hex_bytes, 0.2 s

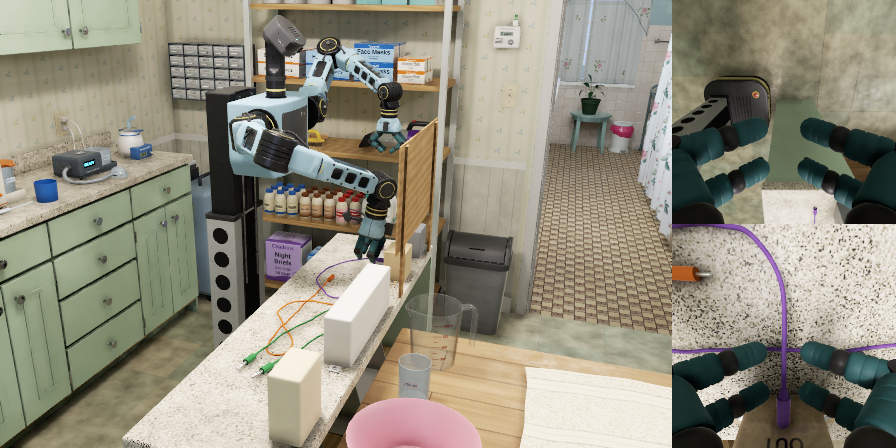R 93 670 1618, -14 99 5, 34 0 94, 22, tips 19 -19 109, 19 19 109, -19 19 109, -19 -19 109. L 189 507 2218, 0 100 0, 94 0 -34, 22, tips 19 19 109, 19 -19 109, -19 -19 109, -19 19 109. Base. Camera 1563, 0 33 94, 100 -1 0

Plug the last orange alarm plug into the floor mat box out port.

833818767800800800CC1800800800800800800800800800800800800800800800800800800CEA800800800800800800800800800800800800800800800
